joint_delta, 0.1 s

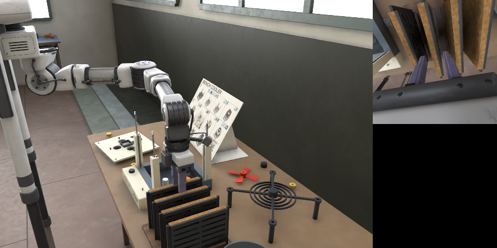R joints 20 91 93 81 88 87 -100, 538 -514 187, 0 0 -100, 0 -100 0, 34. Torso joints 690. Base. Camera 231 -1260 725, 38 84 -40, 91 -42 -2

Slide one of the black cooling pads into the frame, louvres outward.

R501480517498517479500500 B500500500
